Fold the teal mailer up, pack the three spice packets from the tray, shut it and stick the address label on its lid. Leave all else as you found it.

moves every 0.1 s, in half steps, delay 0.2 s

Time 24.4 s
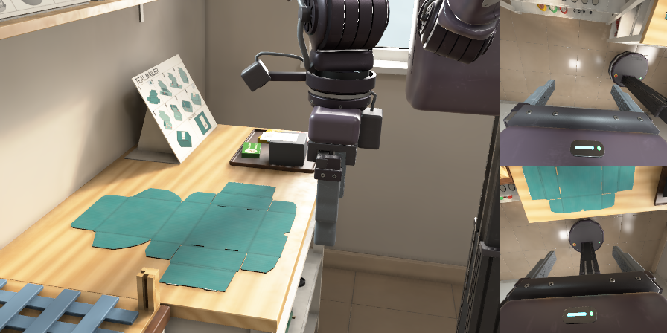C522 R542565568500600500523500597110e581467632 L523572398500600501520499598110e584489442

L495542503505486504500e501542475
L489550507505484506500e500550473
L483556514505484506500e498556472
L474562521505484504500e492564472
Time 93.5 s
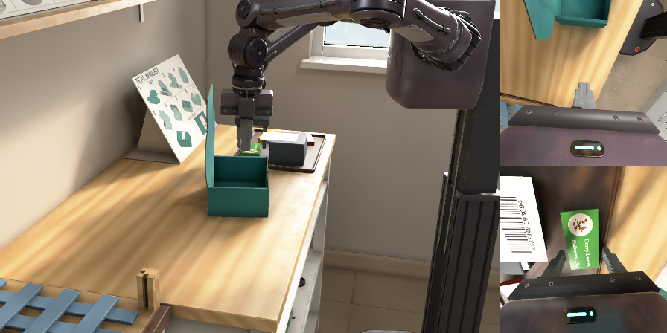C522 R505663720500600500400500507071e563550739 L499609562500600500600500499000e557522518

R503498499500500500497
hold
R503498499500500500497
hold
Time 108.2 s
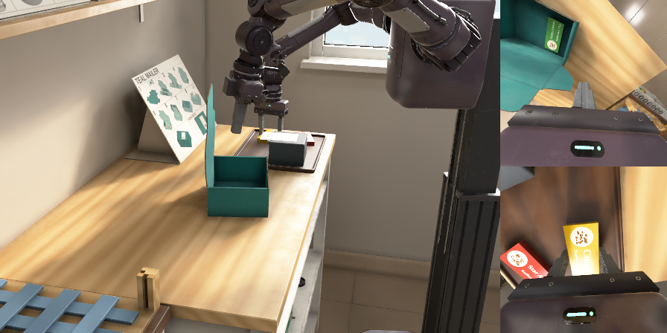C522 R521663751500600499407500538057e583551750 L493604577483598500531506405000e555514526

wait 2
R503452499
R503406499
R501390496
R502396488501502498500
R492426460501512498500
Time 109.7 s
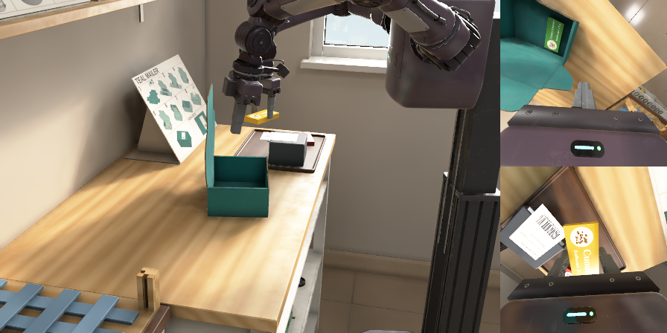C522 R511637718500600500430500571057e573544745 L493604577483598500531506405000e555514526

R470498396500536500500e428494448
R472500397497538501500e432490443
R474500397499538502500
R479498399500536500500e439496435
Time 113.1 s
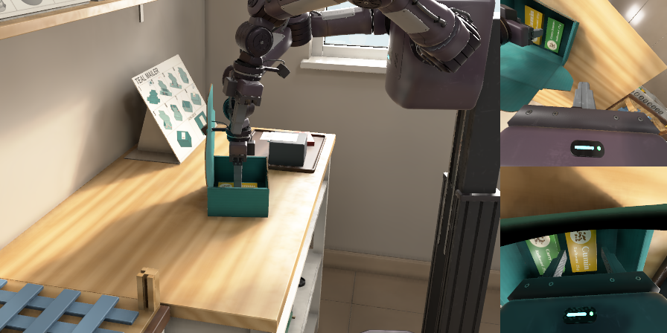C522 R494654634500600500501500600068e535555689 L493604577483598500531506405000e555514526

R511430539500486500500e506436533
R515460566500474500500e514452555
R517484585500468500500e521474567
R520496596501464498500e526484571
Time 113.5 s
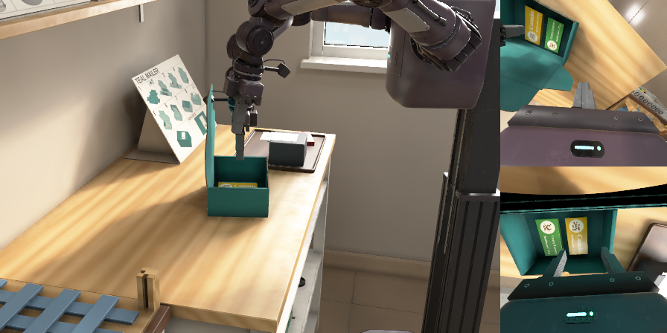C522 R496638642499600500490500600076e537543699 L494604577483598500531506405000e555513526

R520500596501464498500e530486570
R521500595500464500500e534486565
R521498595500464500500
R522498595500466500500
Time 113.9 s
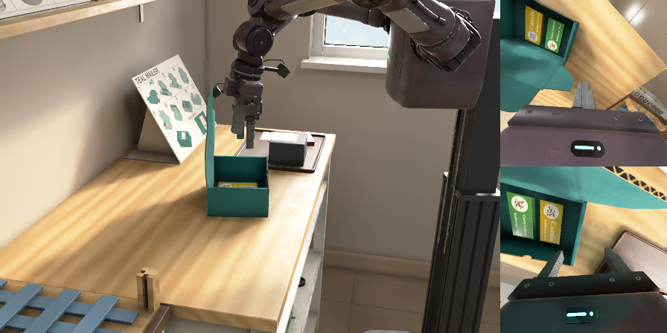C522 R500638664499600500463500593080e544539716 L493604578483598500531506405000e555514526

R525500594500466500500
R530500591501464498500
R543502585501464498500
R553502579502464501500
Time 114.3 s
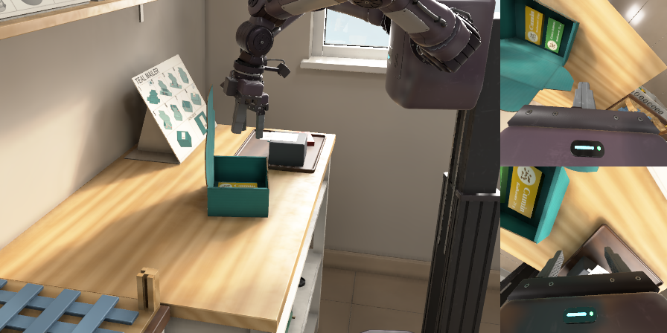C522 R505638685500600499439501579080e555538730 L493604578483598500531506405000e555514526

R559502579502464501500
R561500578500464500500
R562502576500464500500
R560502576500464500500
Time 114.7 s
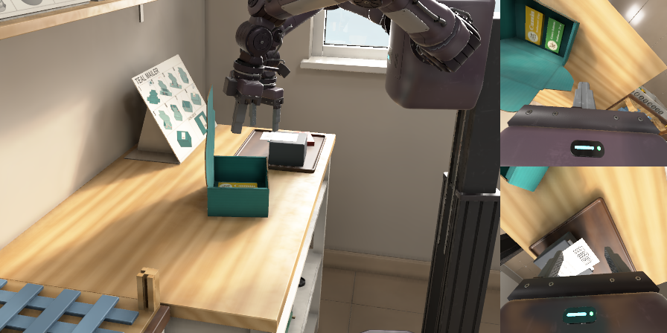C522 R517639703500600500420500560080e571539743 L494604578483598500531506405000e555514526

R558502575500466500500
R560502576502466501500
R560502576502464501500
R560502576501464498500
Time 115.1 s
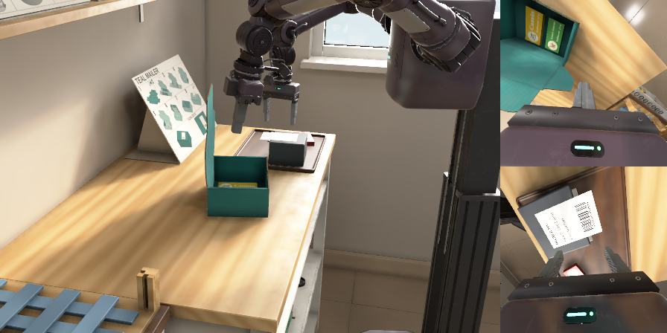C522 R530640720500600499407500536080e591544752 L493604578483598500531506405000e555514526

R560502576501464498500
R558500575502464501500e577528503
R560502576502464501500e572512498 Le494500505
R558502570500466500500e558496497
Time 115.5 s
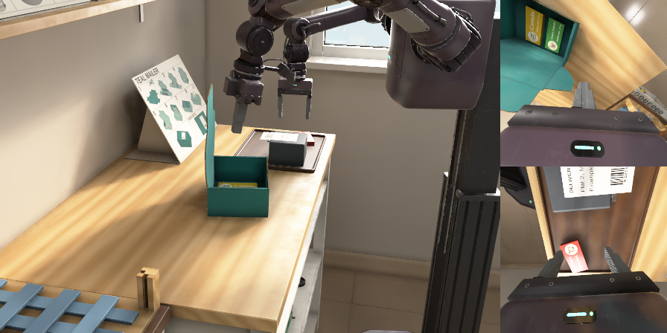C522 R543640737500600499400500509080e612552755 L494604578483598500531506405000e555513526

R537500543501480498500e530496497
R509496511502494501500
hold
R499498496
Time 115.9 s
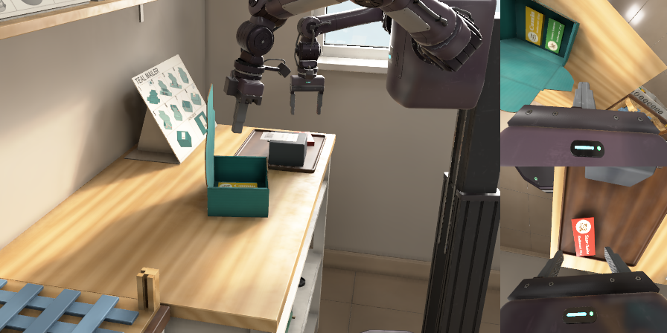C522 R551641748500600499400500493080e621552754 L494604578483598500531506405000e555514526

hold
hold
R503498497
R502498494 L504498495
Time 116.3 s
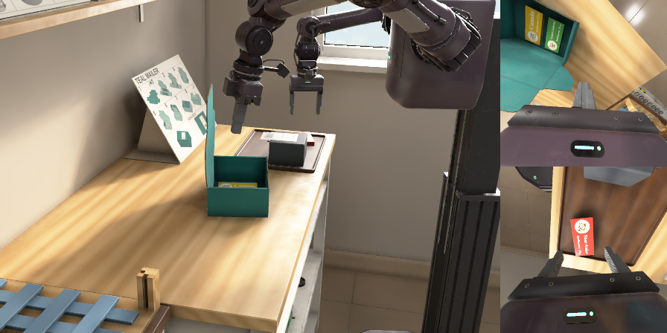C522 R550641747500600500400500493080e621552754 L493604578483598500531506405000e555514526

hold
hold
hold
hold
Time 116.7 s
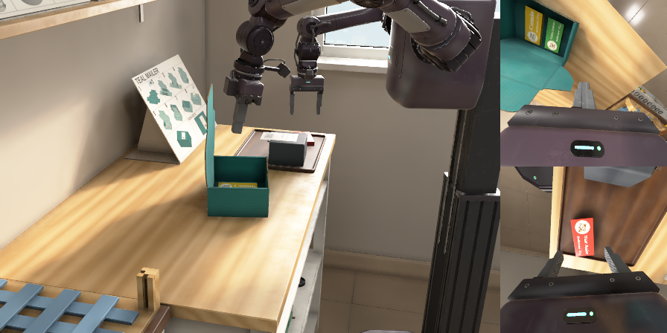C522 R550641747500600500400500493080e621552754 L494604577483598500531506405000e555514526

R503534499
R502570501
R502582501
R501576498
R501558498
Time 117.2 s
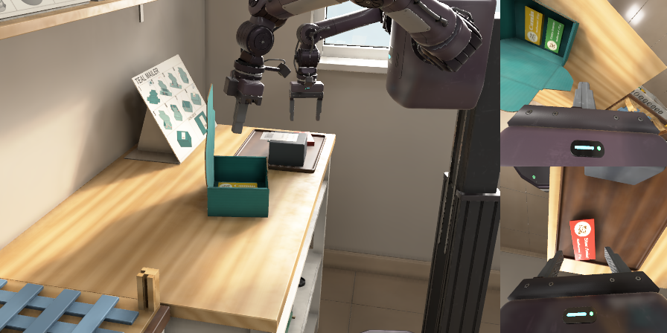C522 R550651747500600500400500493080e616551754 L494604577483598500531506405000e555514526

R503536497
R505516497
hold
hold
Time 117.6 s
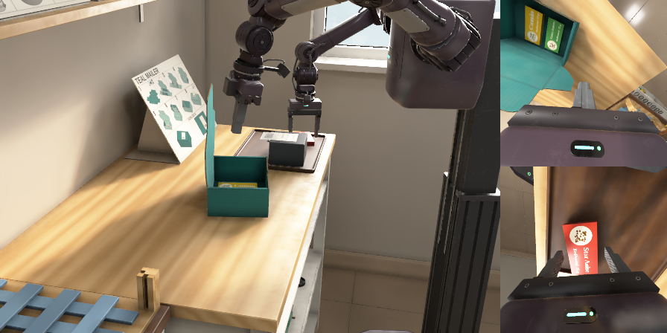C522 R550663747500600500400500493080e611551755 L493604578483598500531506405000e555514525

R501498498500500500497
R501498498
hold
hold
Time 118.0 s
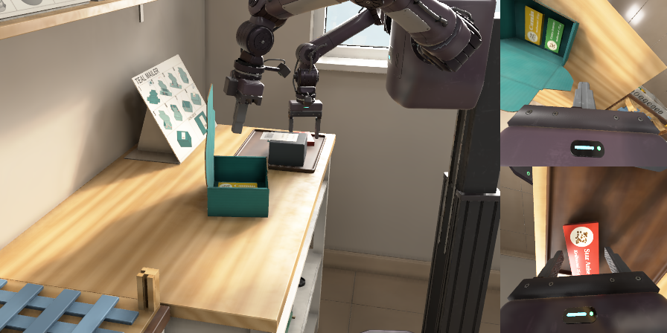C522 R550663747500600500400500493080e611551755 L494604577483598500531506405000e555514526

R503498499500500500497
hold
R503498499500500500497
hold
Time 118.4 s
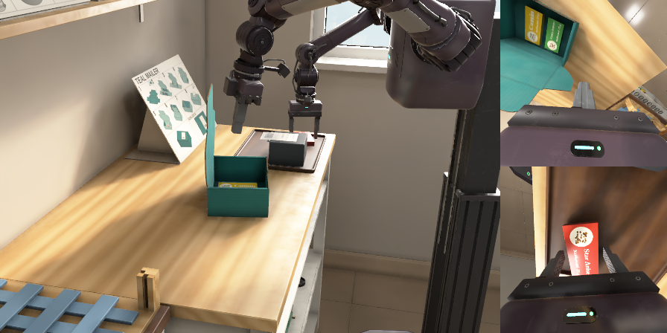C522 R550663747500600500400500493075e611551755 L494604577483598500531506405000e555514526

R503498499500500500497
hold
R501498498500500500497
hold
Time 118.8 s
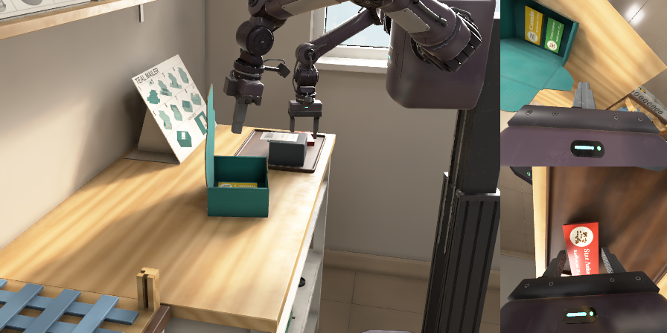C522 R550663747500600499400500493069e611551755 L494604577483598500531506405000e555514526

R503498497502500501497
hold
R503496499500500500497
hold
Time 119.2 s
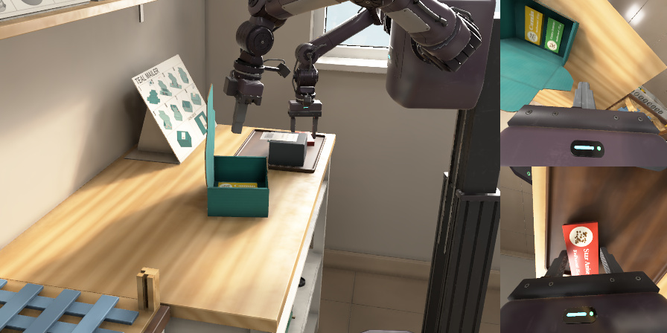C522 R550663747500600500400500493063e611551755 L494604577483598500531506405000e555514526

R501498498500500500497
hold
R501498498500500500497
hold
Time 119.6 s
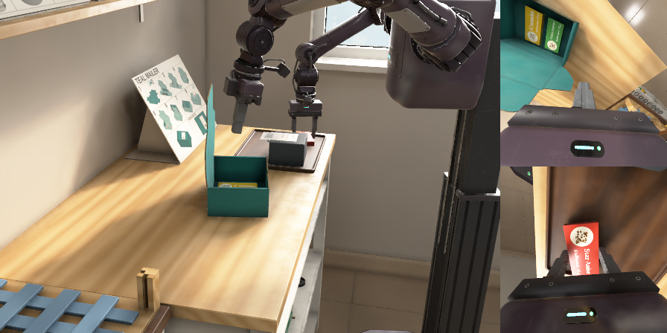C522 R550663747501600500400501493057e611551755 L494604577483598500531506405000e555514526

R503498499499500502497
hold
R503500499500500500497
hold
hold
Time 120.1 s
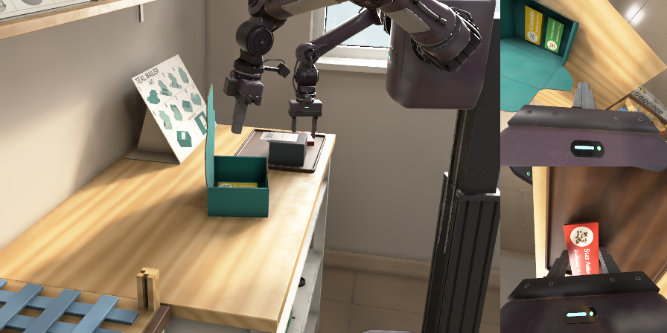C522 R550663747500600500400500493057e611551755 L494604577483598500531506405000e555514526

hold
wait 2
L501500498
hold
hold
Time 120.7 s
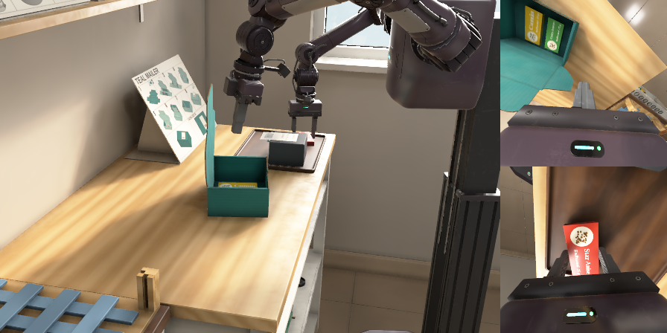C522 R550663747501600500400500493057e611551755 L493604577483598500531506405000e555514526

hold
R501454498
R501410496
R503394497
R500400494e523508495 L504498495
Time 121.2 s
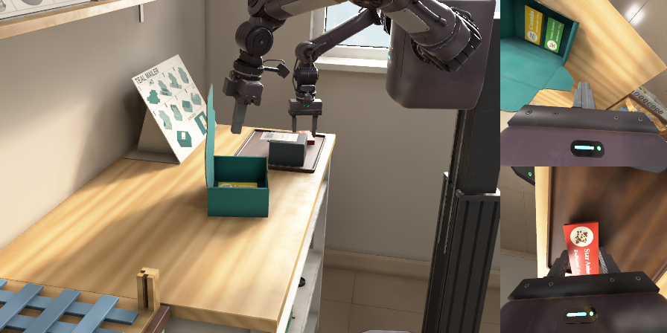C522 R550656747500600500400500493057e616551754 L493604578483598500531506405000e555514526

R484426476500512500500
R468454456500524500500
R457478443501530498500
R451492436501534498500
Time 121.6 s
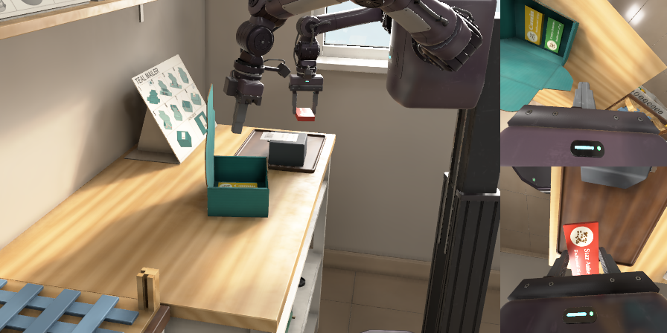C522 R548638744500600500400500499057e617551754 L494604577482598500531506405000e555514526

R450498432500536500500
R450498432500536500500
R452498433500536500500
R452500433499536502500
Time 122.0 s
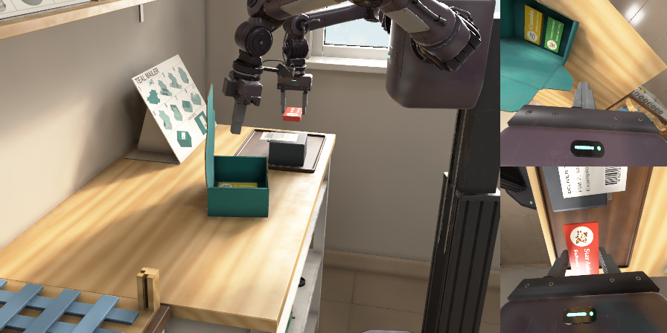C522 R536637730501600500403501525057e600549754 L493604577483598500531506405000e555514526

R452500433499536502500
R451498434500536500500e420486475
R450498434500536500500
R450498432500536500500
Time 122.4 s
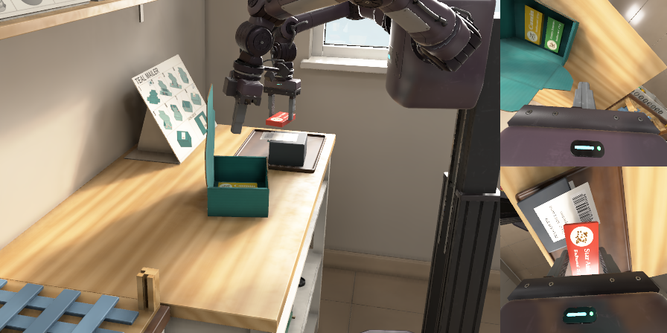C522 R525637715500600500414500551057e583546750 L493604577483598500531506405000e555514526

R452500433500536500500
R451498434499536502500e426486454
R451498434499536502500e430484451
R452498433500536500500e433486447
